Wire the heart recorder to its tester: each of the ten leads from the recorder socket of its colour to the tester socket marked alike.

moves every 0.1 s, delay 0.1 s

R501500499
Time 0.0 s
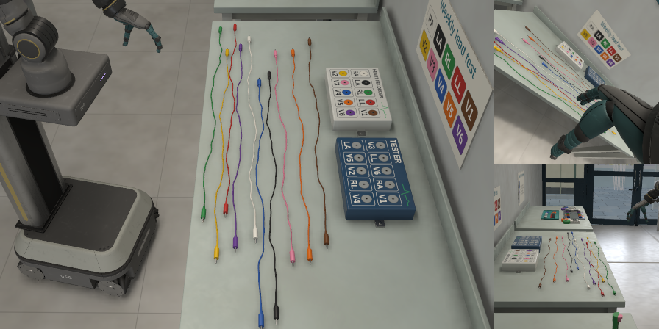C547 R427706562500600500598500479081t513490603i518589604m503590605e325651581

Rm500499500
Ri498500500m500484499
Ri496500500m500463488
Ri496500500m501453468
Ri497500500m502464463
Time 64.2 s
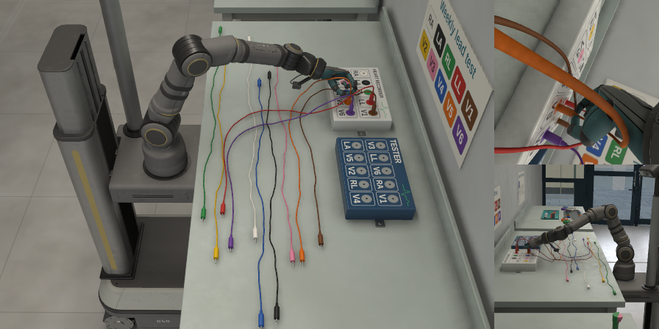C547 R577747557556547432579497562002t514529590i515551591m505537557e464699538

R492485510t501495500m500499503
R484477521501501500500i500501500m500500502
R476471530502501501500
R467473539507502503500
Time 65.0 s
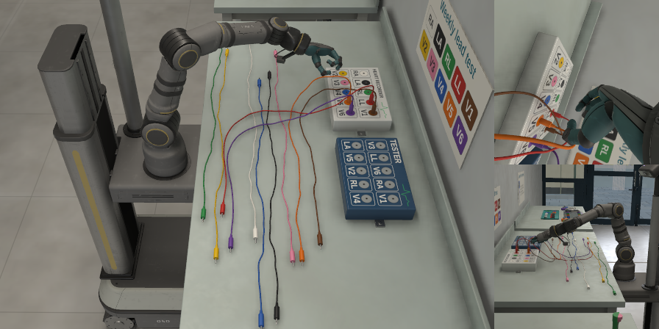C547 R560736575550559437582493557010t515523590i515556592m505536562e454696542

R446502559525510512500
R446503560525510512500
R446503559525510512500
R446503559526510512500
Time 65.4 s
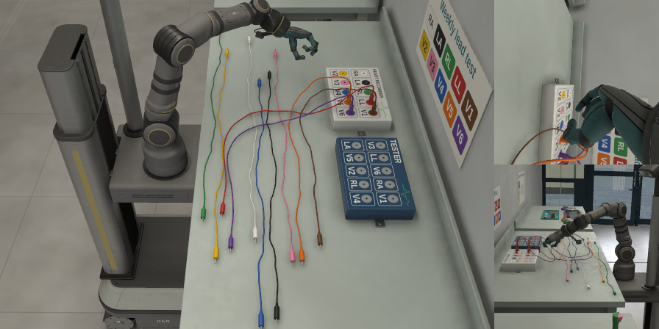C547 R540738597533582454589489544010t515524590i515556592m505536562e452695544

R446503558526510512500
R445504557526510511500
R445504555526510510500
R444504554527510509500
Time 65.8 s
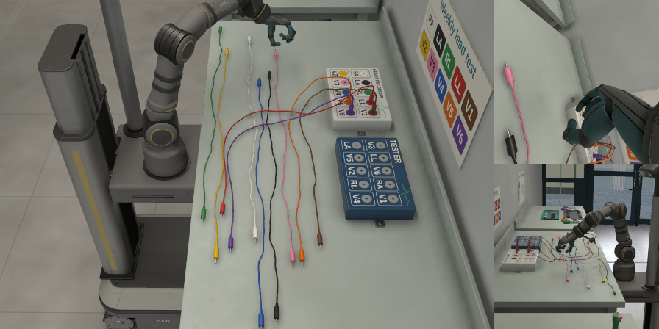C547 R521739617518596477595490531010t515524590i515556592m505536562e452696547

R444504553527510509500
R443504552528510509500
R443505550528509508500
R442505550529509508500e496500505
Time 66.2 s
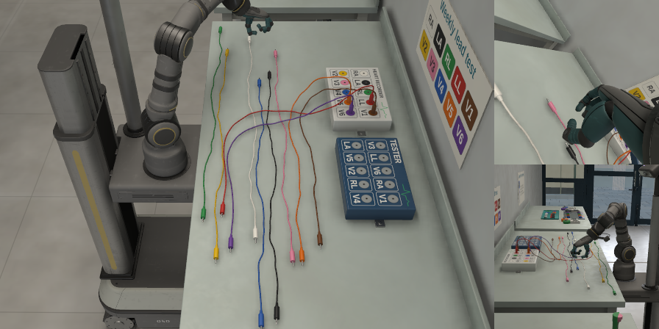C547 R502741635508600505598492517010t515524590i515556592m505536562e450696550

R442505549529508507500e498501507
R443507549528508508500
R445511549527507507500
R453520545523506507500
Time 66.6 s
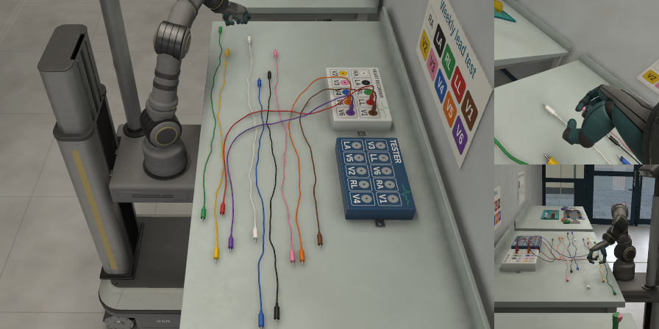C547 R486743650502595532600495507010t515524590i515556592m505536562e450697553

R465531539518505505500
R479537529511503504500
R490535520
R497527512
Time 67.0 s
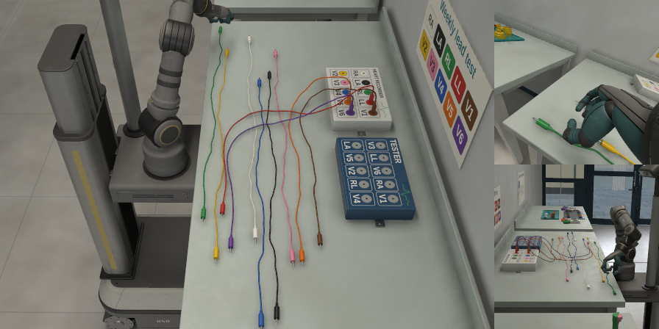C547 R474753663499587549600500501010t515524590i515556592m505536562e454700560

R500518506
R501511503
hold
hold
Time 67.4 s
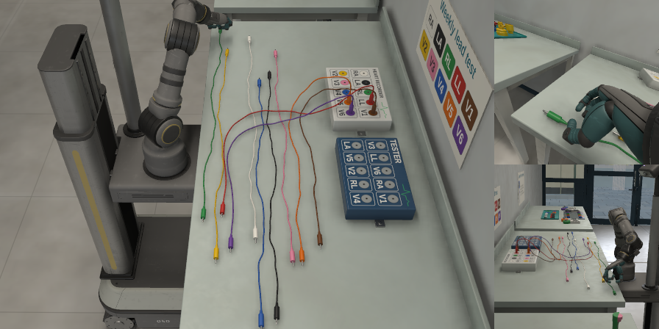C547 R474758665499587550600501501010t515524590i515556592m505536562e455701563

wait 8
R501499499
hold
hold
R500504507501501500500i500499500
R500509514501502499500t500503499i501496499m500500499
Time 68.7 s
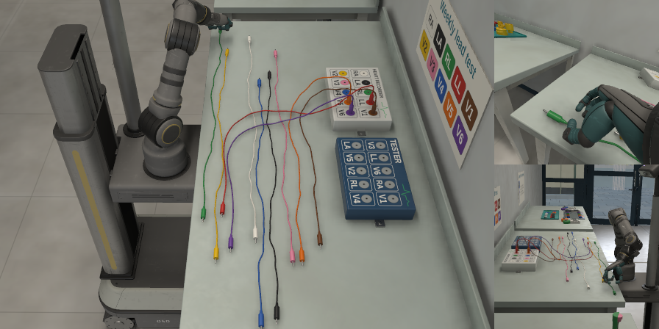C547 R474759666499587550600501501009t515524590i515555592m505536562e455702563

R500514520t500501500i500499500m500501500
R500516519500502499500t500504498i501496498m500500499
R501516514t500499500i500499500m500500501
R500515508t500502499i500496499m500500499
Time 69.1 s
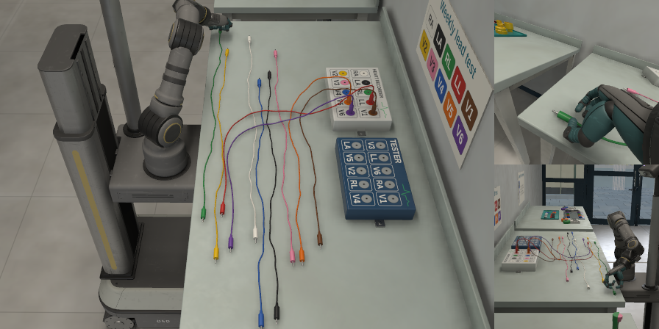C547 R474764672501587550600500499005t515526589i515552590m505537562e457706570

R500511504t500502501i500497501m500500501
R500506501t500503501i500496501
Ri500496501m500500501
R501501499t500499500i500499500
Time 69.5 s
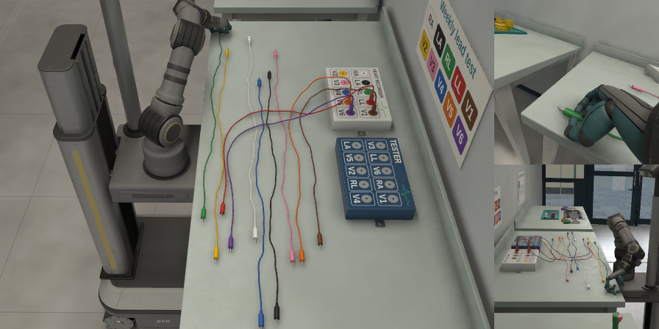C547 R474766673501587550600499499002t515528590i515549592m505536562e457707572

Rt500503498i501496497m500500498
Rt500507497i501494496m500500497
Rt501508497i502493496
Rt501509497i502492497m500500497
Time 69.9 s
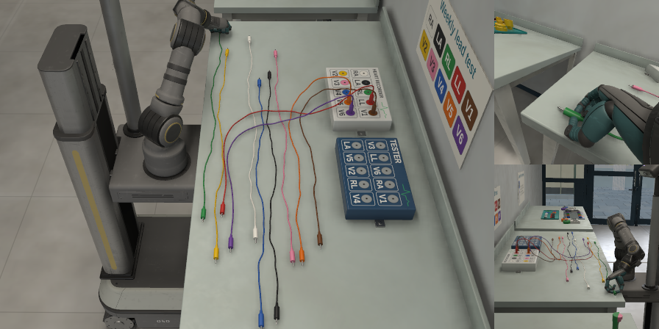C547 R474767673501587550600499499001t515528589i516548591m505536560e458708572

hold
Rm500500497
hold
Ri500492495m500500497
